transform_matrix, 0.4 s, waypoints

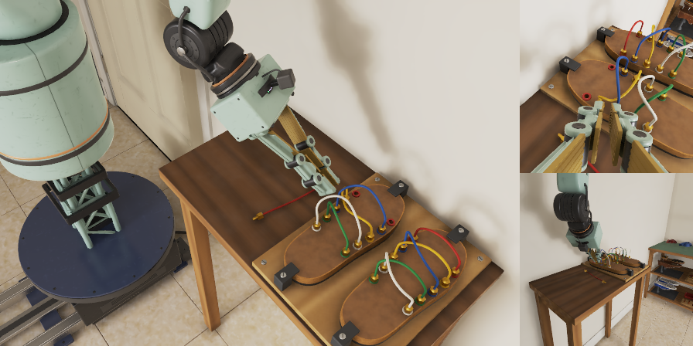R 280 -665 86, 29 -63 -72, -90 -43 1, 10. Base. Camera -177 -1022 760, 42 50 -75, 76 -65 0
matrix: 0.316 -0.903 0.291 0.280 -0.645 -0.429 -0.632 -0.665 0.696 0.012 -0.718 0.086; gripper: 0.010
base: 0.000 0.000 0.000

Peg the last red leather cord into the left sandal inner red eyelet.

matrix: 0.484 -0.597 0.640 0.286 -0.357 -0.802 -0.478 -0.640 0.799 0.003 -0.601 0.087
